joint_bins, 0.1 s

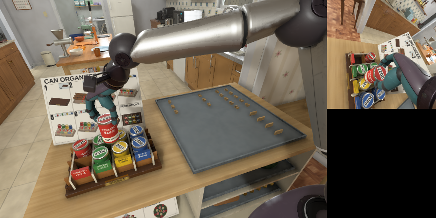R joints -10 37 57 78 -44 47 22, 471 450 225, -1 0 -100, 64 77 -1, 47, tips 15 15 124, 24 77 125, 7 77 126, -10 43 56, -22 42 51. Torso joints 673. Base. Camera 32 382 528, 79 -22 -57, -30 -95 -5

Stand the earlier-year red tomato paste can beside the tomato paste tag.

115 135 123 116 125 130 129 87 128 128 128 128 128 128 128 128 128 128 128 128 128 128 128 128 128 128 128
